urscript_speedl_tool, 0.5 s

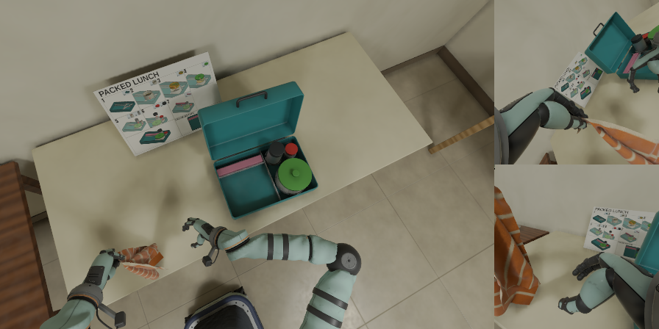R -143 877 46, -57 77 -30, -47 0 88, 45, tips 12 11 105, 17 68 106, 4 68 105. L -297 726 -19, 0 98 18, 3 18 -98, 0, tips 12 -36 106, 21 -41 105, 4 -39 106. Base. Camera 1823, 5 95 32, 100 -5 0

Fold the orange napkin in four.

speedl(in_tool([-0.001, -0.001, -0.030, 0.00, 0.00, 0.00]), a=5) # right
rq_move(115) # right
set_thumb([0.000, 0.000, 0.000]) # right
set_index([0.000, 0.000, 0.000]) # right
set_middle([0.000, 0.000, 0.000]) # right
speedl(in_tool([0.000, 0.000, 0.000, 0.00, 0.00, 0.00]), a=5) # left
rq_move(254) # left
set_thumb([0.000, 0.000, 0.000]) # left
set_index([0.000, 0.000, 0.000]) # left
set_middle([0.000, 0.000, 0.000]) # left
set_base([0.000, 0.000, 0.000])
